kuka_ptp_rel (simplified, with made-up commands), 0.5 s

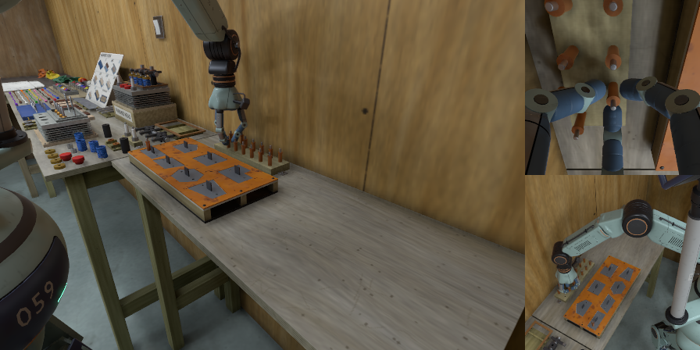R joints -63 55 72 -9 50 -120, 262 560 15, 0 0 -100, -99 -15 0, 16, tips 0 -16 147, 14 8 147, -14 8 146. Torso joints 279. Base. Camera 343 -292 289, 2 91 -42, 100 -3 -2

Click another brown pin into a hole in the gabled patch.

PTP_REL {A1 0.04, A2 0.37, A3 -0.14, A4 -0.03, A5 -0.21, A6 0.01}
GRIP(4.1)
SET_thumb({thumb_x 0.0, thumb_y 4.8, thumb_z 0.2})
SET_index({index_x -3.1, index_y -2.2, index_z 0.4})
SET_middle({middle_x 2.0, middle_y -2.0, middle_z 0.4})
